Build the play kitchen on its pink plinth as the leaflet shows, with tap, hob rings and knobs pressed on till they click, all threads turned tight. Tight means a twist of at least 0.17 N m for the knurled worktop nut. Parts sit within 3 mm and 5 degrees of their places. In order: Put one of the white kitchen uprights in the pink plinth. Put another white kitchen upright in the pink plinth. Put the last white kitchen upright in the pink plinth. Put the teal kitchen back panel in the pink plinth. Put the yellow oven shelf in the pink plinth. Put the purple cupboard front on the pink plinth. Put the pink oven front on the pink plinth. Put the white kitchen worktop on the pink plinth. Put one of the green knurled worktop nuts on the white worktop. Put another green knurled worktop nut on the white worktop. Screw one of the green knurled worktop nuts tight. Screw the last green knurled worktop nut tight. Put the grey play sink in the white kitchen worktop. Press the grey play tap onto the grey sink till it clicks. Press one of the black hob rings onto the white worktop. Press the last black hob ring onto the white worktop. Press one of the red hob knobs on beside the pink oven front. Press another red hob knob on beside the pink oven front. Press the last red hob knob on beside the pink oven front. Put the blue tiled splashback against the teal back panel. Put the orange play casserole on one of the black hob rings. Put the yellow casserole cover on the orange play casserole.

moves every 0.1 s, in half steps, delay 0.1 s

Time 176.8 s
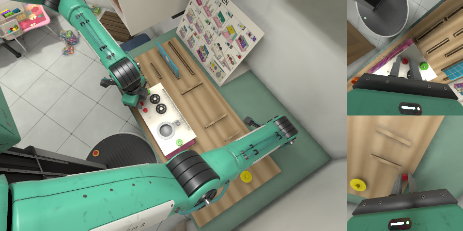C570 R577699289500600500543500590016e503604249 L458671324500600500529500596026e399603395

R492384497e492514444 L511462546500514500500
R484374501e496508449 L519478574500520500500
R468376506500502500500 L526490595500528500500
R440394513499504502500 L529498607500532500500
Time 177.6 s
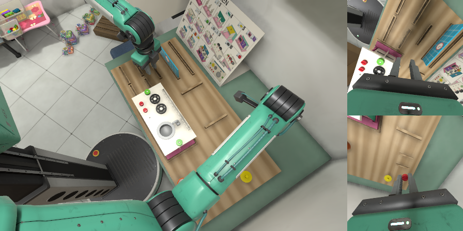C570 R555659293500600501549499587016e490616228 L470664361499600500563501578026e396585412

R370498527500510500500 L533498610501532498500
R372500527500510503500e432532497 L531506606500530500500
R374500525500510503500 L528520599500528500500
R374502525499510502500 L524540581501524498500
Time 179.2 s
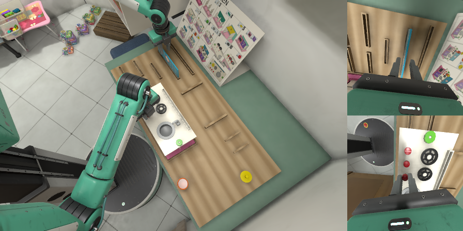C570 R467669311499600501569500572016e432632226 L481682397500600500586500551026e400583412

R500498497
hold
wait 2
R502500497 L501498496
R502502497
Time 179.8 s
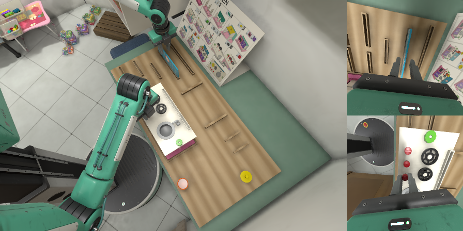C570 R467669311500600501569500572016e432632226 L481682397500600500586500551026e400583412

R502500497
hold
hold
R498504499 L498516496
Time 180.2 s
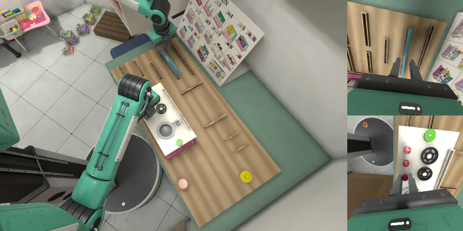C570 R467669311500600501569500572016e432632226 L481682397500600500586500551026e400583412

R498508499 L498536496
R498510499 L500538497
R498510499 L501528498
R498510499 L498516499
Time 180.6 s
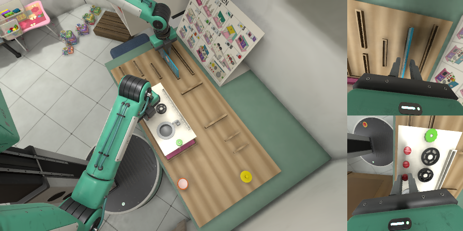C570 R467671311500600501569500572016e432632226 L481689397499600500586500551026e401586409

R500510497 L498506499
hold
hold
hold
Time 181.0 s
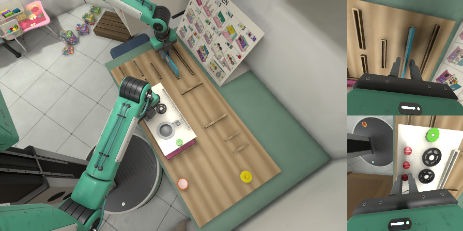C570 R467673311500600501569499572016e432632225 L481691397500600500586500551026e402587407

L500498497500500500474
hold
hold
hold
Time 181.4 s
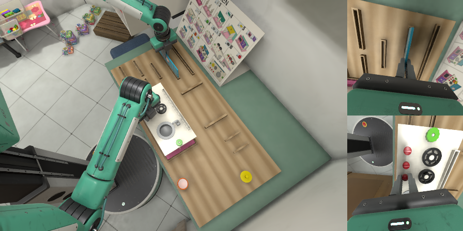C570 R467673311500600501569500572016e432632225 L481691397500600500586500551004e402587407

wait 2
R498508499
R498516499
R498520499 L498498499500500500500
R498526499
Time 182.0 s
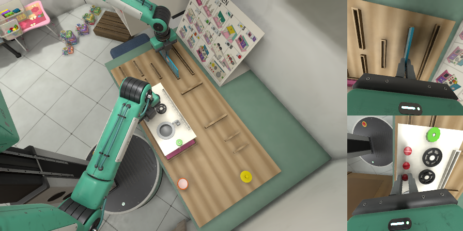C570 R467673311500600501569499572016e431632225 L481690397500600500586500551004e402587407

R498528499
R500524497
R500514497
R500502497e507502498
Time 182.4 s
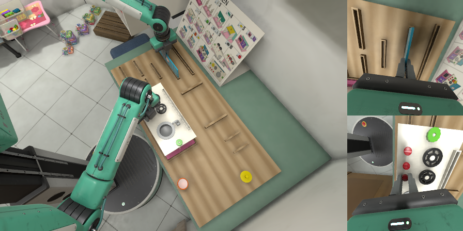C570 R467674311500600501569500572016e431632226 L481691397500600500586500551004e402587407

R500496497
R498492499
hold
R498492499
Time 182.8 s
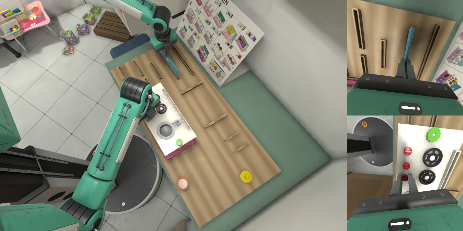C570 R467673311499600501569500572016e432632225 L481691397499600500586500551004e402588408

hold
hold
hold
R500494497500500500510
hold
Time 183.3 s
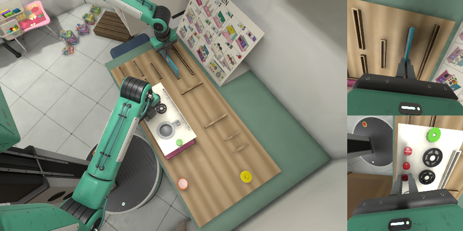C570 R467673311499600501569500572016e432632225 L481691397500600500586500551004e401587408

hold
hold
R500490497 L500482497
R502466491 L500450497
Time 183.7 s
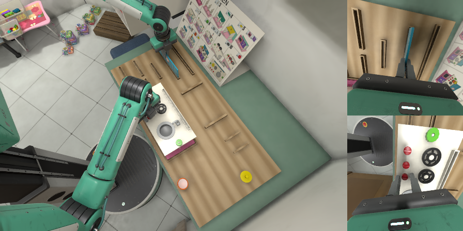C570 R467672311499600501569500572026e432632225 L481690397500600500586500551004e401587408

R510458473501500498505 L498416496e488458533
R526474442 L499392492e487448538
R541490413500500500507 L502384477e490450533
R552498394 L506394452e502460521
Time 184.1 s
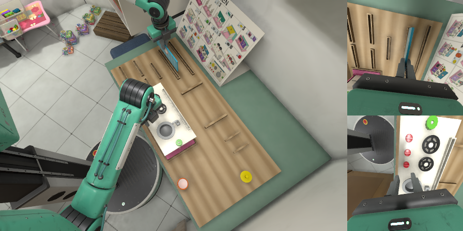C570 R472666303500600501569499572039e433631221 L481671396500600500586500551004e398579414

R559500385500500500507 L510412427e520472507
R559500382 L514438405502500501500
R557502385500500500507e517470410 L514464388
R557506385e516466412 L515482381
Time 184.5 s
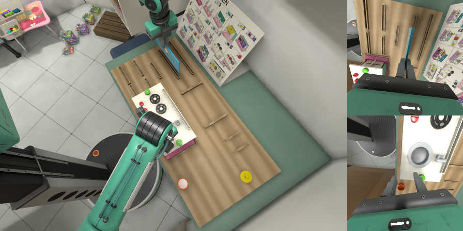C570 R484666277500600501569499572053e436628201 L484655378500600501586500551004e401573417

R553522390498500499506e509464422 L516494379
R547546401e502466434 L516500382502500501500
R539572419e499476454 L515500381
R525596446e498490483 L515498381
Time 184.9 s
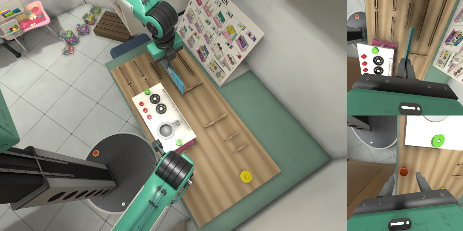C570 R496674254500600501569499572059e438620183 L487653352499600502586500551004e414577407

R513598472 L514498385
R503576490 L512498394500500500500
R498546499 L508502416
R497518500 L504510445500500500500
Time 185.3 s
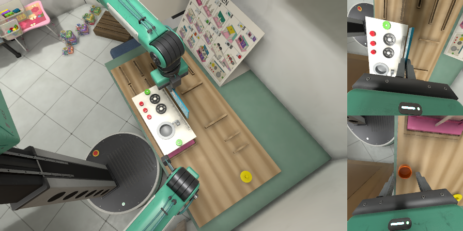C570 R499693249500600501569500572059e437619181 L491653327499600503586500551004e426582393

L500512473
hold
hold
hold
